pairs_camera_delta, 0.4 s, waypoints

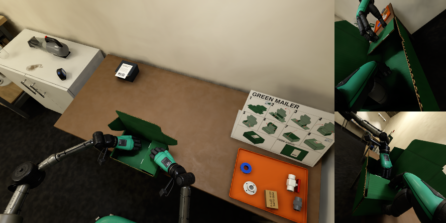R -52 248 946, -25 21 95, -64 -77 -1, 56, tips 15 11 124, 21 82 126, 4 82 125, -12 83 122, -28 86 109. L -202 205 1058, 10 28 95, -99 -2 11, 63, tips 15 -8 124, 21 -86 125, 4 -86 125, -13 -86 122, -27 -88 109. Base. Camera 1027, -7 -48 -87

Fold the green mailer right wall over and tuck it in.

R: position x=-3 y=+6 z=+17 rotation rx=-10.2 ry=+11.9 rz=-8.2 grip=+1 thumb thumb_x=+1 thumb_y=+1 thumb_z=+0 index index_x=+0 index_y=+1 index_z=+0 middle middle_x=+0 middle_y=+1 middle_z=+1 ring ring_x=+0 ring_y=+0 ring_z=+0 | L: position x=-2 y=+4 z=+9 rotation rx=-0.3 ry=-1.4 rz=+0.5 grip=-1 thumb thumb_x=+0 thumb_y=+0 thumb_z=+0 index index_x=+1 index_y=+0 index_z=+0 middle middle_x=+0 middle_y=+0 middle_z=+0 ring ring_x=+0 ring_y=+0 ring_z=+0 little little_x=+0 little_y=+1 little_z=+0 | base forward=+0 left=+0 turn_left=+0.0
